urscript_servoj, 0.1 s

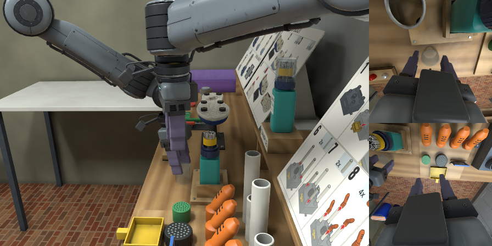R joints -11 31 -81 115 47 -80 81, 76 -73 221, 1 0 -100, -70 -71 0, 46. L joints -9 6 -35 69 -11 -49 -30, 253 44 52, 5 -19 -98, -96 -27 0, 58. Torso joints 786. Base. Camera -409 -442 477, 77 54 -34, 57 -82 -3
servoj([-0.1957, 0.5379, -1.4210, 2.0090, 0.8192, -1.4017, 1.4075]) # right
rq_move(131) # right
servoj([-0.1512, 0.1080, -0.6158, 1.2099, -0.1848, -0.8620, -0.5239]) # left
rq_move(98) # left
set_torso([0.786])
set_base([0.000, 0.000, 0.0000])

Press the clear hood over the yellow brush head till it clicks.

servoj([-0.1969, 0.5378, -1.4195, 2.0091, 0.8184, -1.4012, 1.4069]) # right
servoj([-0.1207, 0.0873, -0.6269, 1.1242, -0.1701, -0.8125, -0.5328]) # left
set_base([0.000, 0.000, 0.0005])
